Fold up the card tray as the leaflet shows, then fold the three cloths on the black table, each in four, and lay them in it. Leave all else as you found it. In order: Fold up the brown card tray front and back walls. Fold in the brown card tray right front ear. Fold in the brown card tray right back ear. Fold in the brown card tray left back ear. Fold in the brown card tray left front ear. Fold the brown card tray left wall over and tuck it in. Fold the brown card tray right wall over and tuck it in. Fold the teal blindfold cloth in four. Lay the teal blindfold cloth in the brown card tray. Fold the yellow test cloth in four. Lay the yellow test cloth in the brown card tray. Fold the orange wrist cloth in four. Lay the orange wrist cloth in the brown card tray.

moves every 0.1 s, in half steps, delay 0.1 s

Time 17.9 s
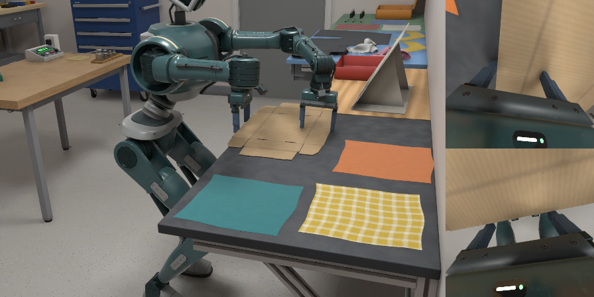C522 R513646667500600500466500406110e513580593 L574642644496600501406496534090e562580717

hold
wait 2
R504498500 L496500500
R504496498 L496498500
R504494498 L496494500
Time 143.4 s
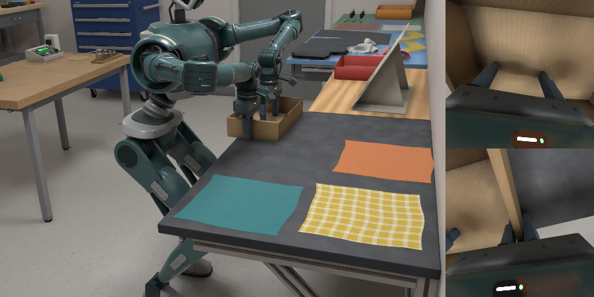C522 R516642630500600500460500408017e483575564 L537642674501600500447500415085e564568741

R502468498e496474502
R502442500
R500430500
R500434502500500500496
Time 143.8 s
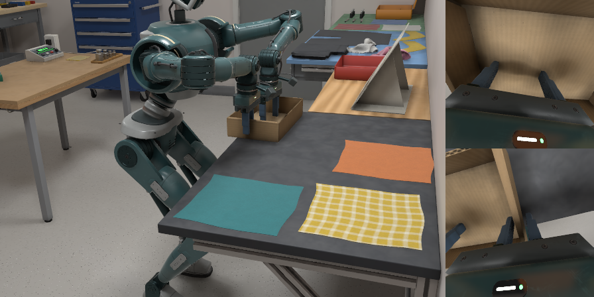C522 R517635630500600500460500408026e482570564 L537642674501600500447500415085e564568741

R502448502
R504464502
R502482502
hold
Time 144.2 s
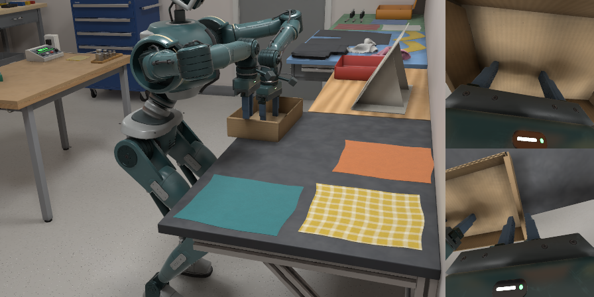C522 R517624630500600501460500408022e481565565 L537642674501600500447500415085e564568741

hold
hold
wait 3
R502504500500500500494
R502506502
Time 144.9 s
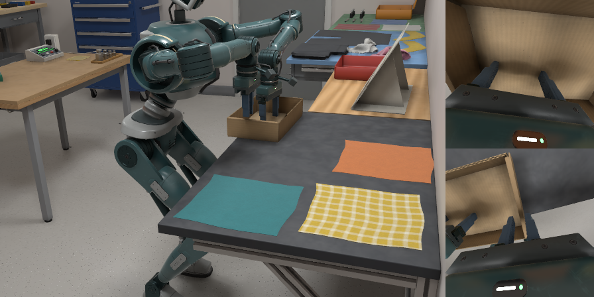C522 R517623631500600501460500408021e481565565 L537642674501600500447500415085e564568741

R502508502500500500494
R500508500
R500510500500500500497
R500514500
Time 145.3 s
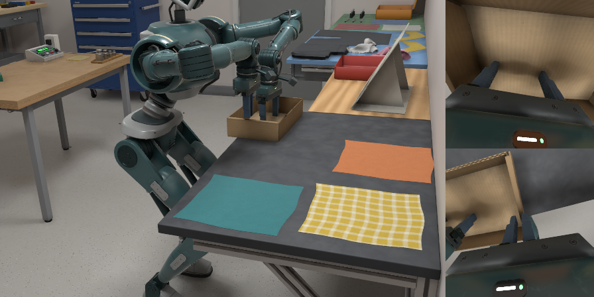C522 R517625631500600500460500408007e481565565 L537642674501600500447500415085e564568741

R502514500500500500497
R500512500
R502514500
R500516500
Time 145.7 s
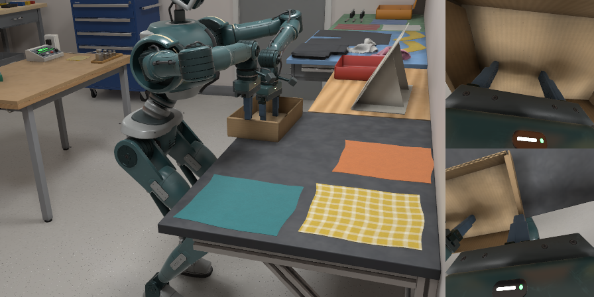C522 R517626631500600500460500408000e482566565 L537642674501600500447500415085e564568741

R500516500
hold
R500516498
hold
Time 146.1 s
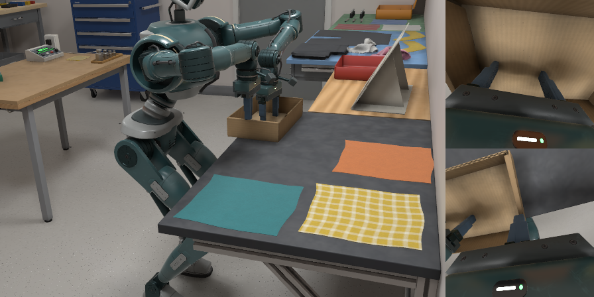C522 R517627631500600500460500408000e482566565 L537642674501600500447500415085e564568741

hold
R500482498500500502510
R500454498500502502512 L496510504
R498456494500516500500e486470500
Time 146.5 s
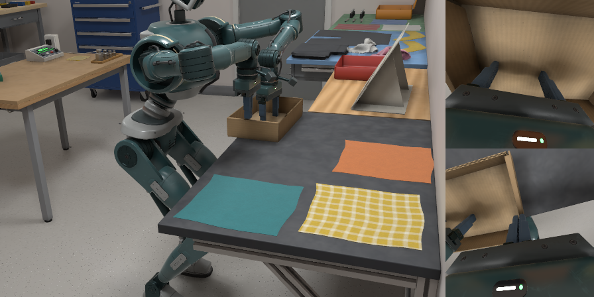C522 R517624631499600500460500408006e482566565 L537642674501600500447500415085e564568741

R496478488500530500504e480478494 L498508502
R494494484500536500500e480494492 L506508502
R494498484500538500500 L514508500
R494498484498538500500 L524508498e500498504
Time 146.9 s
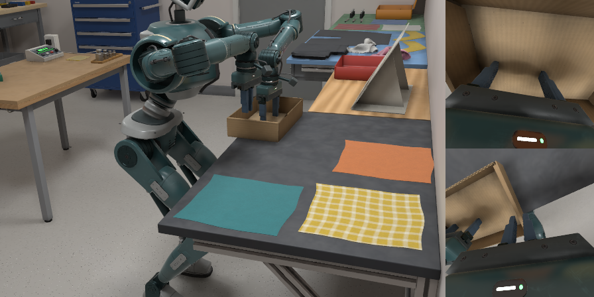C522 R516619628500600501442500419014e478562564 L538642674500600500447500415085e564568741

R496498484498538500504 L526508496
R496498484500538500500 L526508496
R494498484500538500503 L524508496
R494498484500538500500 L526508496
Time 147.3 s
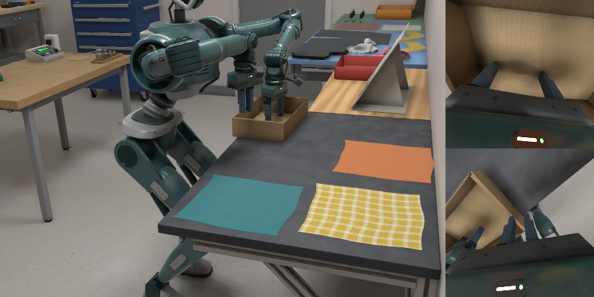C522 R514619625500600500421500438021e474562562 L543642673500600500447500415085e564567742

R494500484500536500500 L526508496
R494500484500536500500 L524508498
R494498484500538500504 L524510498
R496498484500538500500 L526510496
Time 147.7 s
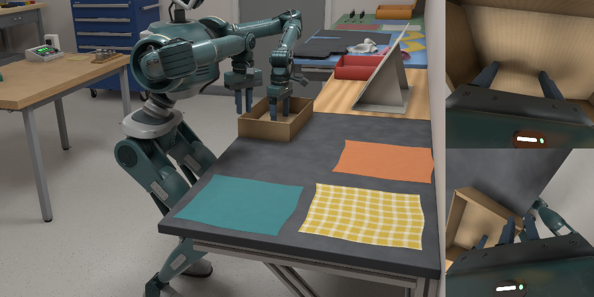C522 R513618622500600500407500462025e470562561 L547642672500600500447500415085e564568742

R496498484500538502500e482494496 L526510496
R496498484500538502500 L526510496
R494498484500538500504 L524510498
R494498484498538500500 L526510498
